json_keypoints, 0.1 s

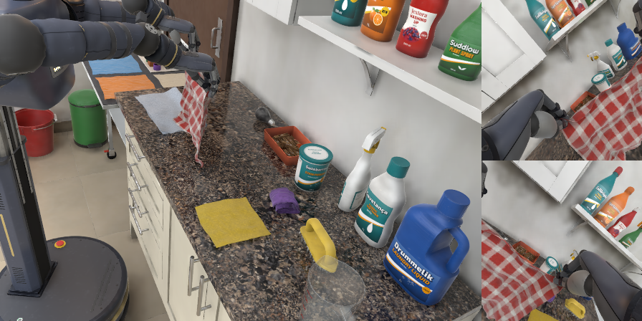R 551 -106 1068, 34 16 -93, 85 38 37, 0, tips 14 50 123, 23 48 125, 4 51 127, -13 46 122, -27 49 110. L 479 134 1068, 37 5 -93, -92 -13 -37, 0, tips 14 -46 124, 22 -54 127, 4 -49 125, -13 -47 122, -27 -49 109. Base. Camera 600 -1069 1509, 6 83 -56, 99 1 12
{"right": {"points": [510.3, -125.0, 1179.5, 542.6, -109.9, 1064.4, 559.5, -102.2, 1071.9], "thumb": [14.1, 49.8, 123.4], "index": [22.8, 48.3, 125.1], "middle": [3.8, 51.5, 127.3], "ring": [-12.6, 46.5, 121.8], "little": [-27.2, 49.4, 109.6]}, "left": {"points": [435.1, 128.2, 1179.1, 469.8, 133.0, 1063.9, 488.2, 135.5, 1071.3], "thumb": [14.3, -45.6, 123.5], "index": [22.0, -53.5, 126.6], "middle": [3.9, -49.4, 124.7], "ring": [-12.9, -47.1, 121.8], "little": [-27.1, -48.8, 109.5]}, "base": [0.0, 0.0, 0.000]}

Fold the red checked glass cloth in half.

{"right": {"points": [504.0, -126.4, 1169.7, 532.7, -113.6, 1053.4, 549.9, -106.0, 1060.2], "thumb": [19.8, 80.8, 106.2], "index": [18.0, 28.9, 115.2], "middle": [4.7, 36.5, 119.0], "little": [-27.6, 49.8, 109.6]}, "left": {"points": [432.2, 125.6, 1169.3, 462.6, 130.3, 1052.9, 481.6, 132.8, 1059.7], "thumb": [19.2, -77.8, 104.9], "index": [18.7, -29.1, 115.2], "middle": [4.9, -40.2, 119.7], "ring": [-12.8, -47.5, 121.7], "little": [-27.0, -48.8, 109.5]}}
